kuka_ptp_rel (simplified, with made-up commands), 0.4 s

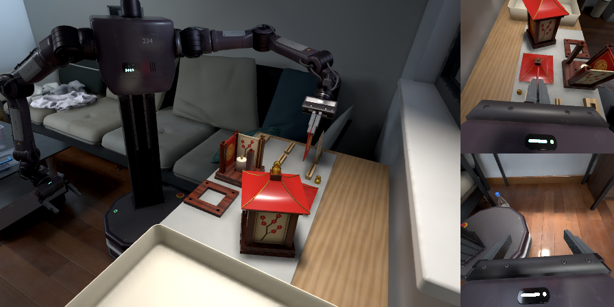R joints -43 48 -28 61 3 53 -166, 102 -364 523, 58 58 -57, 71 -71 0, 110. L joints 112 70 -127 61 -44 53 -131, 592 477 951, 45 -59 -67, -80 -60 0, 2. Torso joints 663. Base. Camera 1232 -169 1338, -77 40 -50, 44 90 5

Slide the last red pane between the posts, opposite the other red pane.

L: PTP_REL {A1 7.18, A2 9.24, A3 6.39, A4 22.25, A5 -6.53, A6 -14.25, A7 7.43}
L: GRIP(0.0)
